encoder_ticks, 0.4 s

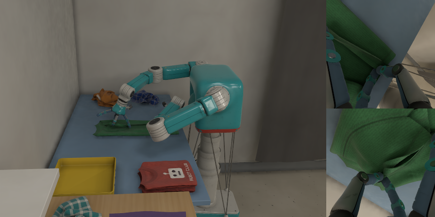R joints 93 7 -79 53 70 -72 -27, 590 59 49, 38 3 -93, -9 100 0, 0, tips 0 -2 120, 97 0 107, 0 10 124, -98 0 106. L joints 65 31 -77 138 -134 67 33, 237 -34 29, 5 -60 -80, 6 -80 60, 0, tips 0 -1 118, 99 0 106, 0 -11 125, -98 0 106. Torso joints 349. Base. Camera 337 1588 786, -2 -92 -38, -100 1 4
3104,2131,1154,2653,2845,1225,1740,0,0,-2,120,97,0,107,0,10,124,-98,0,106,2783,2405,1169,3616,527,2807,2425,0,0,-1,118,99,0,106,0,-11,125,-98,0,106,349,0,0,2048

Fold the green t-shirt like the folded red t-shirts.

3108,2109,1152,2633,2838,1232,1745,0,0,5,115,98,0,106,0,3,121,-98,0,106,2770,2431,1170,3634,520,2796,2416,0,0,-5,115,100,0,104,0,-3,120,-98,0,106,349,0,0,2048
